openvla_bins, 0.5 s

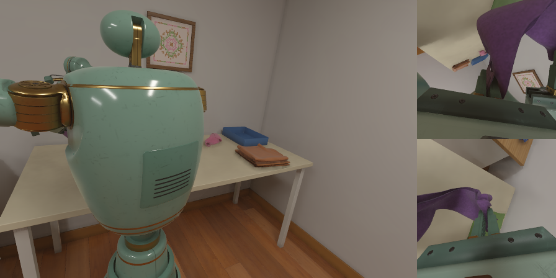R -636 -140 939, -54 71 45, -73 -67 17, 7. L -521 -65 873, 40 14 90, -42 -85 32, 4. Base. Camera 564, 11 -94 -31

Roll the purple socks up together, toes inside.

128 133 129 128 128 128 10 128 132 129 157 138 194 0 128 128 128
